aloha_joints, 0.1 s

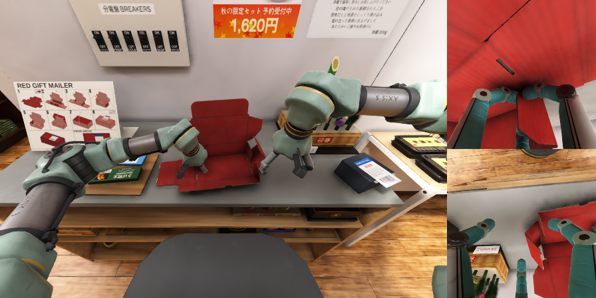R joints 107 42 -91 126 -124 113 172, 434 -176 145, 22 -5 -97, 56 82 9, 100, tips 0 -58 146, 50 29 146, -50 29 146. L joints 77 30 -81 105 -150 102 136, 551 98 3, 34 -8 -94, -5 99 -10, 3, tips 0 11 130, 1 -8 131, -10 -3 133. Torso joints 255. Base. Head 0 42. Camera 107 0 498, 74 0 -67, 0 -100 0
[1.336, 0.528, -1.419, 1.840, -2.623, 1.780, 2.372, 0.02, 0.000, 0.011, 0.130, 0.001, -0.008, 0.131, -0.010, -0.003, 0.133, 1.862, 0.729, -1.592, 2.194, -2.169, 1.968, 2.995, 0.70, 0.000, -0.058, 0.146, 0.050, 0.029, 0.146, -0.050, 0.029, 0.146, 0.255, 0.000, 0.000, 0.000, -0.001, 0.732]

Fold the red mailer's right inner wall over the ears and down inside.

[1.310, 0.525, -1.427, 1.831, -2.631, 1.759, 2.373, 0.00, 0.000, 0.005, 0.129, -0.001, 0.000, 0.126, 0.000, 0.000, 0.126, 1.676, 0.699, -1.399, 2.232, -2.412, 2.264, 3.050, 0.71, 0.000, -0.058, 0.146, 0.051, 0.029, 0.146, -0.050, 0.029, 0.146, 0.255, 0.000, 0.000, 0.000, -0.001, 0.732]
